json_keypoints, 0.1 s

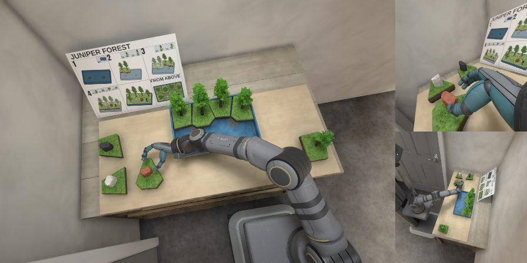R 430 485 105, -55 67 -50, 77 63 -1, 47, tips 12 9 104, 18 69 105, 3 69 105. Base. Camera 181 282 961, 37 1 -93, -15 -99 -7
{"arm": {"points": [496.3, 405.1, 165.2, 404.2, 464.0, 105.4, 456.2, 506.5, 104.9], "thumb": [12.4, 9.4, 104.1], "index": [17.6, 69.0, 105.2], "middle": [3.5, 69.3, 105.2]}, "base": [0.0, 0.0, 0.000]}

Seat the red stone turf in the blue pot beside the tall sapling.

{"arm": {"points": [492.3, 409.3, 159.9, 400.5, 468.5, 100.0, 452.2, 510.7, 99.6], "thumb": [12.5, 10.4, 104.2], "index": [17.8, 69.7, 105.0]}, "base": [0.0, 0.1, 0.000]}
